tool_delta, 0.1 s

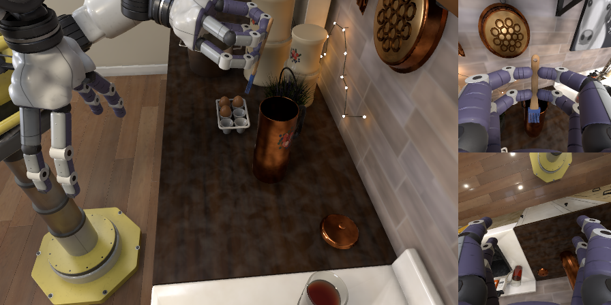R -308 500 478, 0 100 0, 17 0 99, 202, tips 29 -117 235, 29 116 235, -29 116 235, -29 -116 235. L 91 393 706, 93 19 -31, -31 -4 -95, 10, tips 29 18 210, 29 -17 210, -29 -18 210, -29 18 210. Camera 1765, 1 74 67, 100 -1 0

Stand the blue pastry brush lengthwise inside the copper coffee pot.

R500500500500500500500 L504510548498508505490t500496498i500506497m500506497r500493497
